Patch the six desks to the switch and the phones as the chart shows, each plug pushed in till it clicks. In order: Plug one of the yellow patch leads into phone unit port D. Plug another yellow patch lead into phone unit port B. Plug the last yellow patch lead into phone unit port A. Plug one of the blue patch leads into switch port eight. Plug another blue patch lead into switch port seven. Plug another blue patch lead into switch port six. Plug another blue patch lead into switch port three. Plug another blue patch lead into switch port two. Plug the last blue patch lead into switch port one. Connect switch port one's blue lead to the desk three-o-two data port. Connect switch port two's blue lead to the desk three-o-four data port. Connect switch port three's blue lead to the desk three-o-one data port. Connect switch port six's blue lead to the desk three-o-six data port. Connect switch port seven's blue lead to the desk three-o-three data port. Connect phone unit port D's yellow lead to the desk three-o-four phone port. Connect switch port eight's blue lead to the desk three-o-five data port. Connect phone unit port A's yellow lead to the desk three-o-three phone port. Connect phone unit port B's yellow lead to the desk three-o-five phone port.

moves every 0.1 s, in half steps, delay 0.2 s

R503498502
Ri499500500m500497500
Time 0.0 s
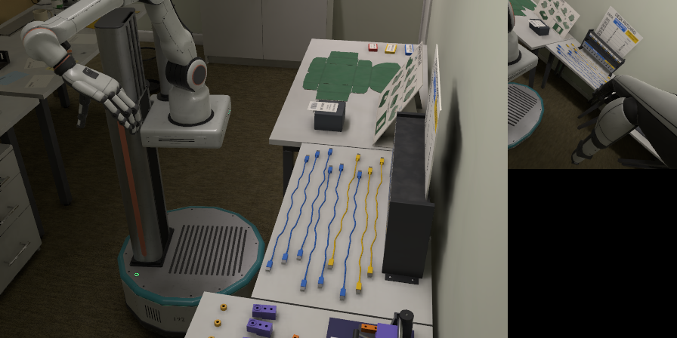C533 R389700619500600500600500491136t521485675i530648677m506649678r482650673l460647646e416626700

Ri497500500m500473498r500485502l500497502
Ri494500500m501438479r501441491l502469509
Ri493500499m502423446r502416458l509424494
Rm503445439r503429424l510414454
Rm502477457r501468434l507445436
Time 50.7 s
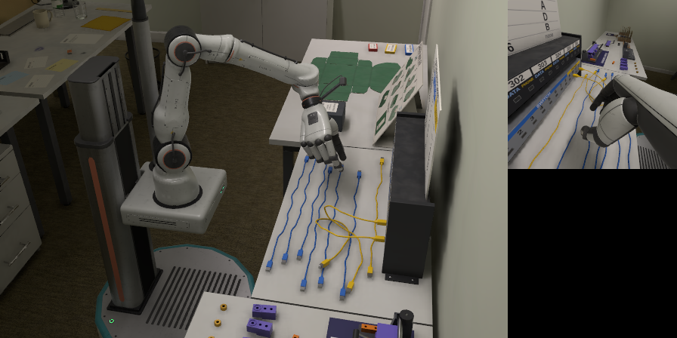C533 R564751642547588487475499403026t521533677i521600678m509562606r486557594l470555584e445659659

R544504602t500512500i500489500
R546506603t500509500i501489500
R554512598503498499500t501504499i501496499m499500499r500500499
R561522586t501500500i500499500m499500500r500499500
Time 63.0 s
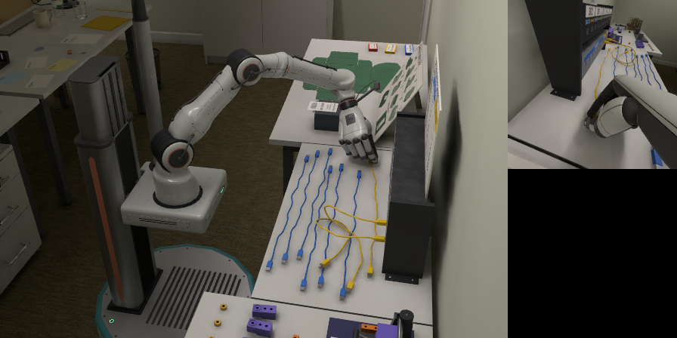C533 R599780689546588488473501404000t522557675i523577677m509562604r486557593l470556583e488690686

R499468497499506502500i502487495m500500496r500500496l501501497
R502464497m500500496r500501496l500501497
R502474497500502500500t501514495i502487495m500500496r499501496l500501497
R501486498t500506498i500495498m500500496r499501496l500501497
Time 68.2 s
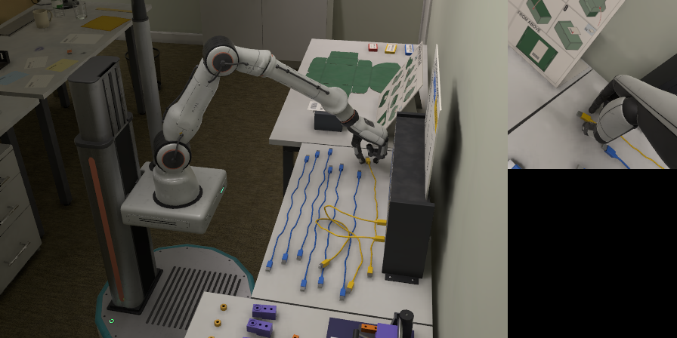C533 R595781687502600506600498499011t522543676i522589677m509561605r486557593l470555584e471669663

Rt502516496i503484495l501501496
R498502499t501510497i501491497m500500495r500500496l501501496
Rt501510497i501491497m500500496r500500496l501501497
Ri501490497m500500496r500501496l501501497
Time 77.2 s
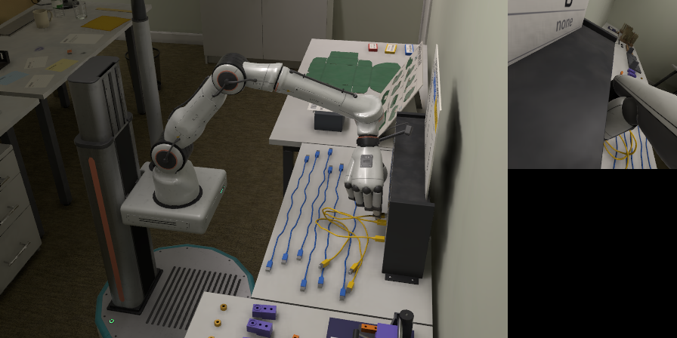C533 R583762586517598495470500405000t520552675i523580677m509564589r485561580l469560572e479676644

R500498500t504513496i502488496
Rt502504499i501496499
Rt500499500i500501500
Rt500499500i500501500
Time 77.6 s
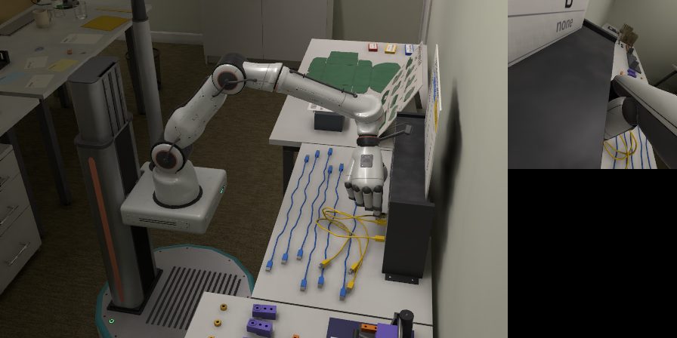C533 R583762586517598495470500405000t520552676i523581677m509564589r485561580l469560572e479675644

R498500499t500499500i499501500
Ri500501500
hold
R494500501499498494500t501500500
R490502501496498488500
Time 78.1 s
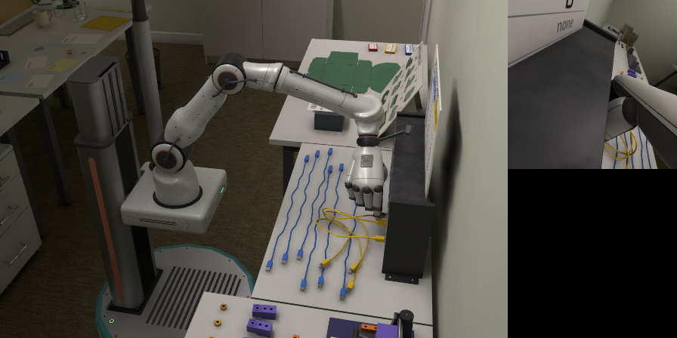C533 R584762586517598495470500404003t519549676i523582677m509564589r485561580l469560572e479675644

R483502504494496480500i499501500r501500500l499500500
R481502504493496474500
R478504505492496471500t500500499
R480504506492494471500t501498501i499501501m500498517r500496514l502496513
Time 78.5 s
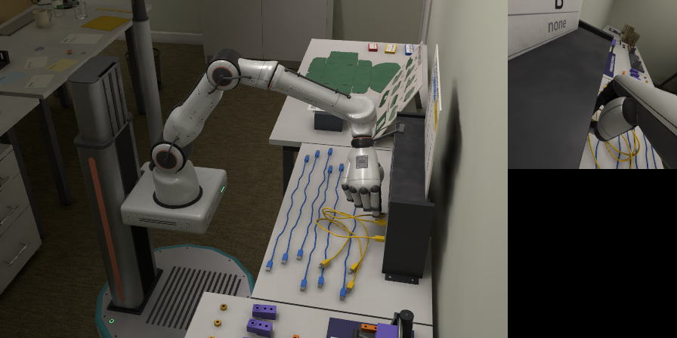C533 R583762586525597493472500404003t520549676i523582677m509564589r486561580l468560572e474672645

R484502506495496478500i500499501
R488500504497498486500t501497501i500497501l502497510
R493500503498498492500i501495500
Ri501494500
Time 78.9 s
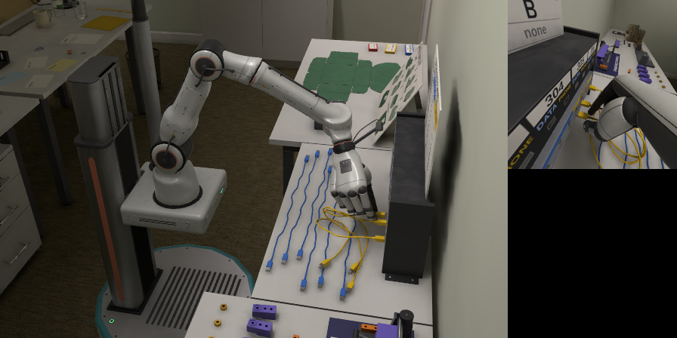C533 R580763587544589489476500403004t521547676i522584678m509561602r486557591l469556582e463665647

R498498499
Rt501508498i501493497m500500498r500500499l500500499
Rt501515496i502487495m500499495r500500496l501500496
Rt502520494i503483492l501501496
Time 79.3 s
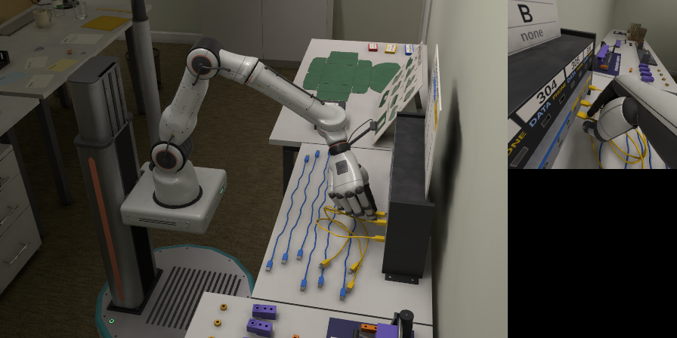C533 R579763588547587489477500403003t521546677i523579679m509562606r486557593l470555585e461665648

Rt501514496i502487495m500500495r500500496l501501496
Rt501515495i503485494m500500495r500500496l501501496
Rt501516495i503484494r500500496
R500498500m500500496r500501496l500501497
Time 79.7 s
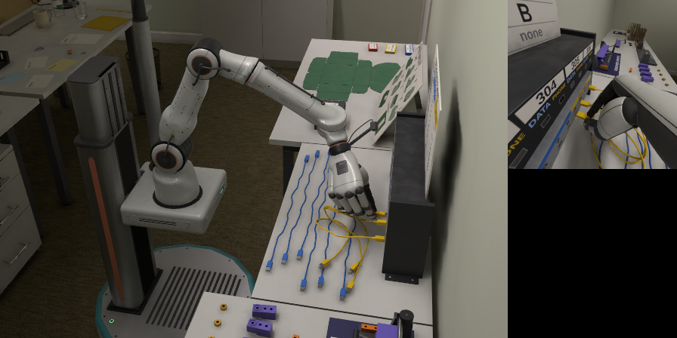C533 R579763587547587489477500403000t522552675i523575677m509561600r486557589l470556580e461665647

R502496497500500500500m500500496r499501496l500501497
R503496495t501516495i503483494m500500496r499501496l500501497
R509496496i503483493m500500496r499501496l500501497
R513498499
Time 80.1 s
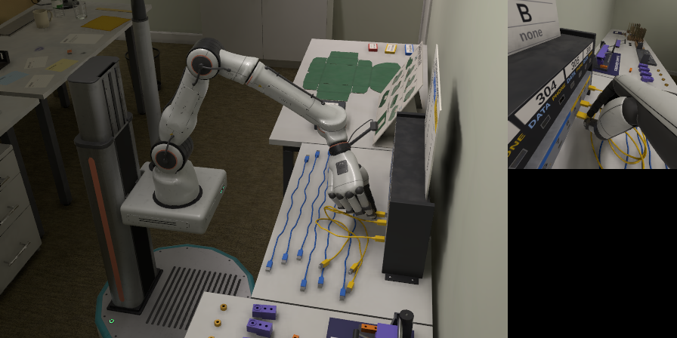C533 R579763587547588489476500403000t522553675i524576677m509562595r486558584l470557576e462665647

R514498500t502516495i503482493m500501497r500502498l500501498
R516496501
R518496502m500502498r500502499l500501499
R517496499
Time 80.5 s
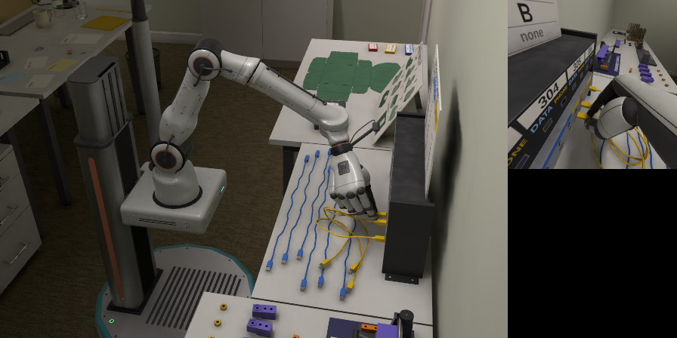C533 R580763586547588489476500403000t521554675i524576678m509562591r486559580l469559573e463665647

hold
hold
R506498502
R499498502
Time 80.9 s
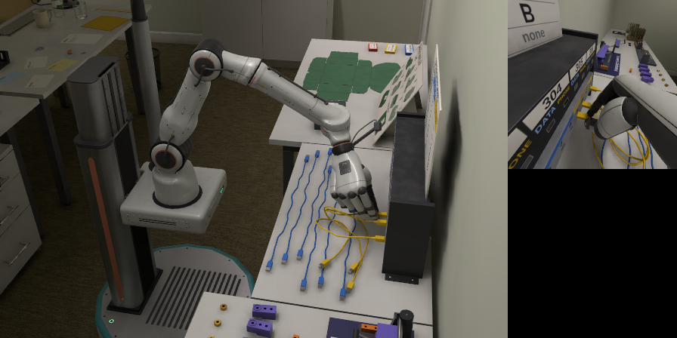C533 R581763587546588488475500403000t520554675i524576678m509564589r486560580l469560572e464666647

R499498502t502511497i501487495m500500503r500499502l501499502
Rt501501500i499499499m500499506r500499505l501498505
Rt500495501i498508500m500496512r500499509l502496509
Rt501494501i499509500m499498512r500498507l501497509
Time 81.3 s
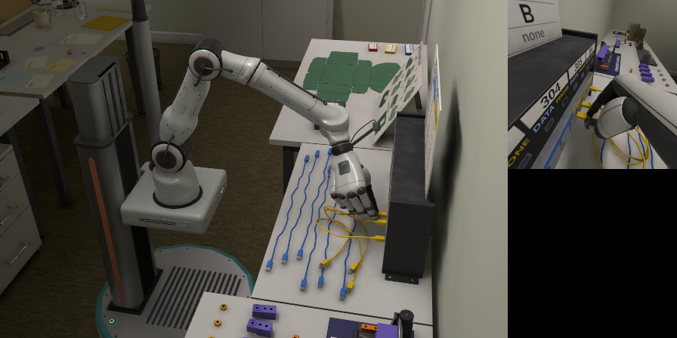C533 R581763587547588489476500403000t521554676i523577678m510564591r486560581l469559573e463665647

Rt501494501i499508500r500499503
Rr500500503
Rt500499500i500501500m500501502r500500503l500500502
Ri500500501
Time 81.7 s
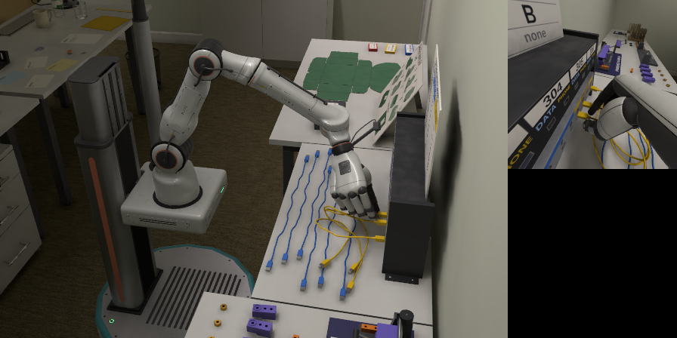C533 R581763587547588489477500403005t522548677i522585678m509562604r486558589l470555583e463665647

Rm500500501r500500503
Rr500499502
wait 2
R489480502
R475462506t499497500i499502499
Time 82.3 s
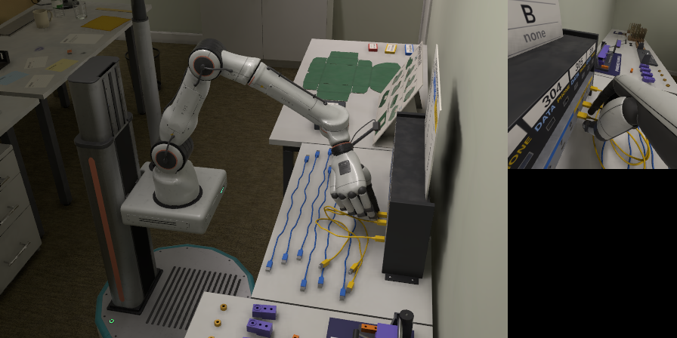C533 R581763587547588489477500403005t522548676i522586679m509562605r486557593l469555584e463665647

R453446515500498500500t500492500i499508499
R436444526499494502500t500487500i499513500
R432458540497482505500t500488500i499513500
R438480553495470508500
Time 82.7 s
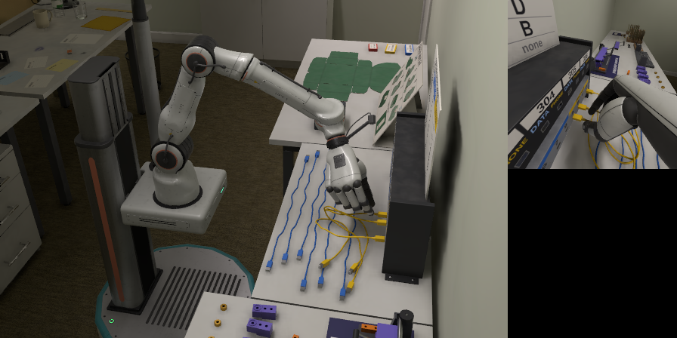C533 R576756588547587489477500403009t521544676i522587678m509562605r486557593l469555584e456662649

R447494561494464510500t500497500i500503500
R451496562492462512500
R461498561494464510500
R471500560495464511500
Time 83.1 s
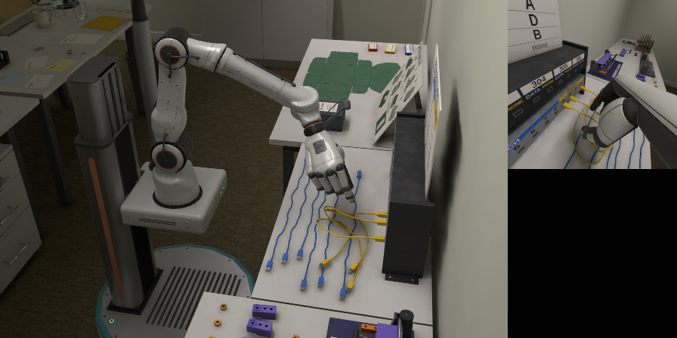C533 R562751600545589494496495400027t521533676i521600678m509562605r486557593l469555584e436658653

R484500559495464511500
R496500559495464511500
R509500558495462511500
R519502559496462510500
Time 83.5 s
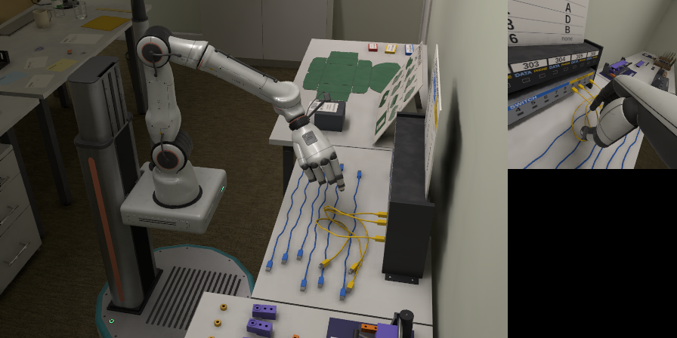C533 R556751613538592500524490403027t521533677i522600678m509562605r486557593l469555584e424657655

R527500558495462508500
R532500558495464508500
R534500559495464508500
R534502559495462508500
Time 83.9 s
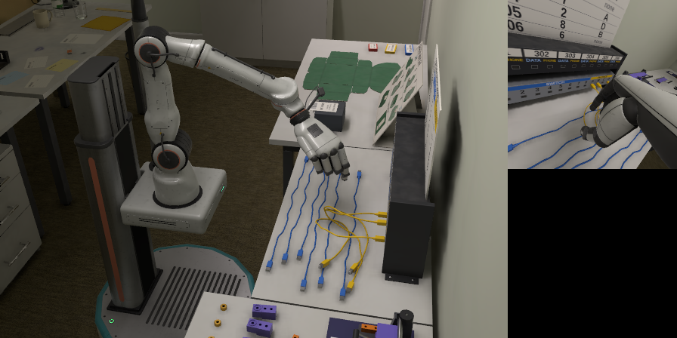C533 R559751626530595505550489414027t521533677i522600678m509562605r486557593l469555584e423657655

R533502556496462510500
R535500557496464510500
R534500559495464508500
R535504560495462508500
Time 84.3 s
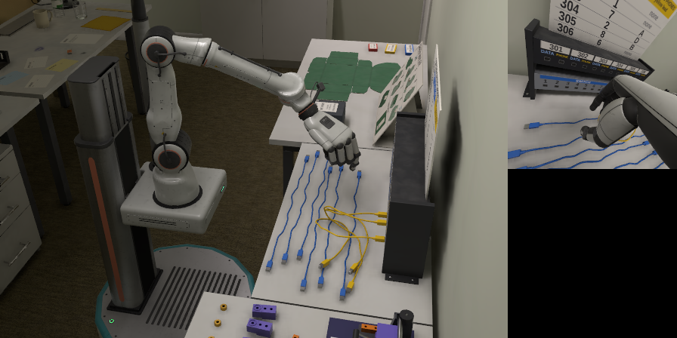C533 R566752639521598507572490432027t521533677i522600678m509562605r486557593l469555584e428657655

R537518557495464508500
R539534553495466508500
R543558548497466508500
R544574542498470506500
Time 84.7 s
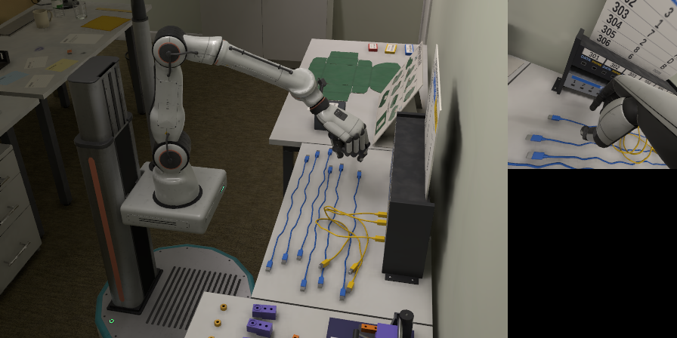C533 R573754652511599506589493454027t521533677i522600678m509562605r486557593l469555584e437658655

R536570530498478503500
R524552518499486502500
R510526506
hold
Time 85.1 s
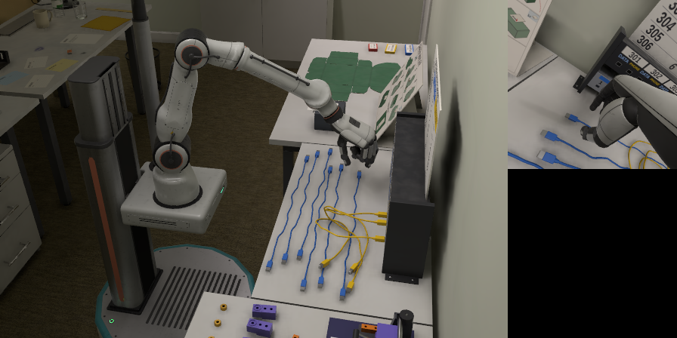C533 R581768661503600504597498475027t521533677i522600678m509562605r486557593l469555584e452661656

R499498497
R499498497501500498500
hold
hold
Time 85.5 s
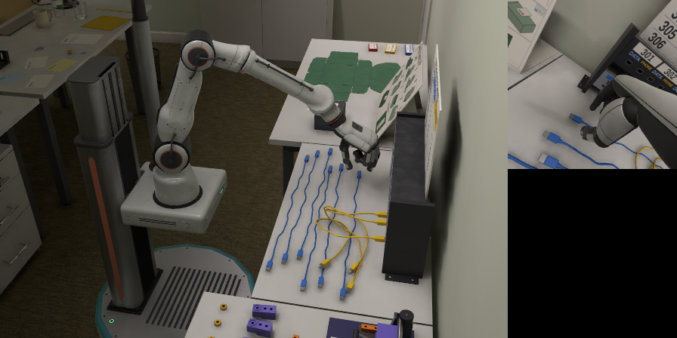C533 R583772662503600504597498478027t521533677i522600678m509562605r486557593l469555584e455662656

R498504503t500503500i500498500
R500512507500498500500t500509500i500492500
R502516508t500502500i500499500
R500516507t500506499i500494499m500500499r500500499l501500499
